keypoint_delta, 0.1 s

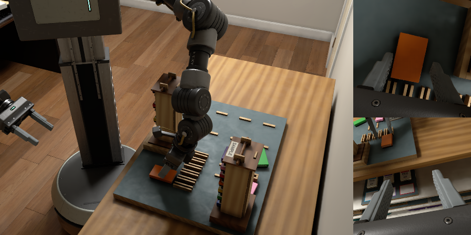R -400 756 828, 81 48 -33, -38 0 -93, 60. L -31 867 800, -39 91 15, 37 1 93, 57. Base. Camera 1756, 0 64 77, 100 0 0

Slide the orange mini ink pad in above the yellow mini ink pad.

R554518499500501500500500500 L520457523495501495501500493
